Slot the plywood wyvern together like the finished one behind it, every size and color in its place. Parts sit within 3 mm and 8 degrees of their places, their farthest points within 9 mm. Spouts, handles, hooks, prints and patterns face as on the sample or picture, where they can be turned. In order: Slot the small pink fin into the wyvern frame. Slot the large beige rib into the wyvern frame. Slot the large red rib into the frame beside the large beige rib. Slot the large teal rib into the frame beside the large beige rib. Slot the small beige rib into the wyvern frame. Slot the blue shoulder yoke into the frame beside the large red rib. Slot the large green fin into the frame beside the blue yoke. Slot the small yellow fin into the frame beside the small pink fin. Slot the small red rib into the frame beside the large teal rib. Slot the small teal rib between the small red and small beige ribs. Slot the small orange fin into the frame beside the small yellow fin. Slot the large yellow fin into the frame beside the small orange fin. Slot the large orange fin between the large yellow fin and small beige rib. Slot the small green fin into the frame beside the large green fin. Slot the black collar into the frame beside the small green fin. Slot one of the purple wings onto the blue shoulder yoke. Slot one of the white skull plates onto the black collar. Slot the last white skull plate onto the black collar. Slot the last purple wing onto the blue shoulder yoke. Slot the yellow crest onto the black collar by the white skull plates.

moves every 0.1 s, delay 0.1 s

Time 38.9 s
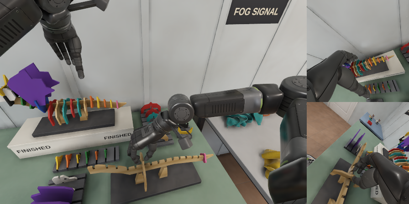C537 R491609318493600497403493478013t515533625i524561625m507561625r490541563l479539557e593550325 L443544354500600500546500411096t515512623i521394624m504394625r487393622l472396602e414534275 E473535

R494501497r500500502l500500502
R497503498
R501506499
R503507500r500499501
R503507500
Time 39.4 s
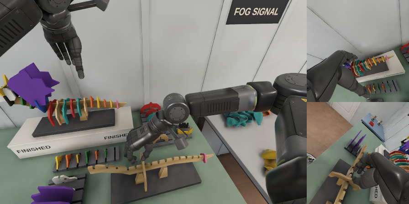C537 R490611318494600499403494476013t515533625i524561625m507561625r490541565l478539559e592550326 L443544354500600500547500411096t515512623i521394624m504394625r487393622l472396602e414534275 E473535

R501508499
R500508498
hold
Rt500498500
hold
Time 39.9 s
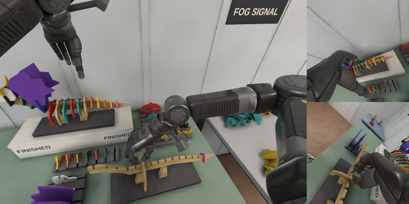C536 R490612318494600499403494476012t515534624i524561625m507561625r490540566l478539559e592551326 L443544354500600500546500411096t515512623i521394624m504394625r487393622l472396602e414534275 E473535

Rt500497501
hold
R500503499
R500501499
Rt501497501
R501501499
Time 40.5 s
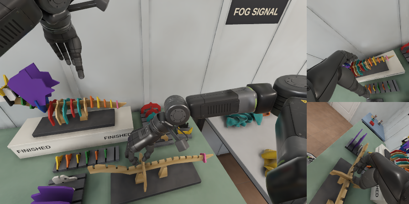C536 R490612318494600499403494476012t515534624i524561625m507561625r490540566l478539559e592551326 L443544354500600500546500411096t515512623i521394624m504394625r487393622l472396602e414534275 E473535

R502502499
R502504499t500497501e500498500
R501504498e498497500
Rt500496501e499500500
hold
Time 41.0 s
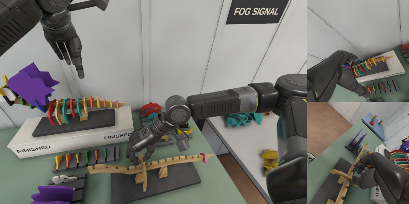C536 R491612319494600499403494476013t515533624i524561625m507561625r490540566l478539559e592550326 L443544354500600500546500411096t515512623i521394624m504394625r487393622l472396602e414534275 E473535

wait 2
R499502499
Rt500497501
R499501498
R498501498
hold
